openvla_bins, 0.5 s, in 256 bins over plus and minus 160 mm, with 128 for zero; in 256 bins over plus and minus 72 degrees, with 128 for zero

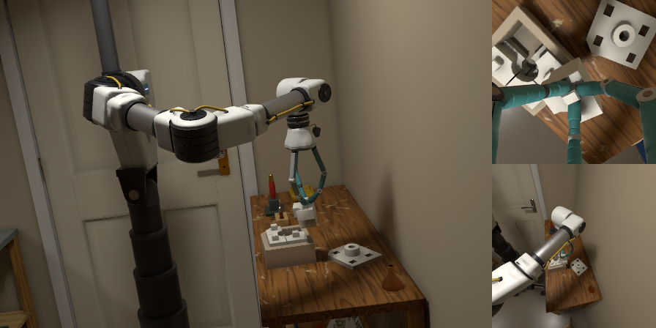R 165 97 1470, 13 96 23, 36 17 -92, 10, tips 0 -12 198, 8 5 198, -11 7 199. Base. Camera 633, -12 -96 -23

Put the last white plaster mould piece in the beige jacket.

108 126 188 126 111 124 0 128 128 128 128 128 128 127 127 128 128 128 128
